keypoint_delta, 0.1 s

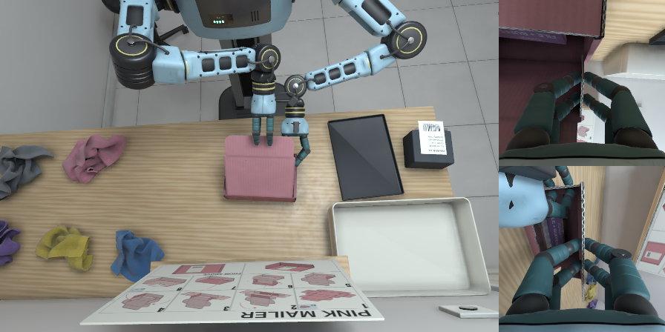R -27 776 296, -4 67 -74, -4 -74 -67, 0, tips 19 -5 129, 19 7 131, -19 7 130, -19 -5 130. L 61 862 255, -4 44 -90, 100 6 -1, 0, tips 19 8 131, 19 -7 131, -19 -8 131, -19 7 129. Base. Camera 1793, -8 96 27, 100 9 0

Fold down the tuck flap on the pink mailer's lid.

R500500500500500501500500501t500527481i500457462m500459464r500541462 L500500500504501499495500499t500503500i500497500m500497500r500503500 B500500500
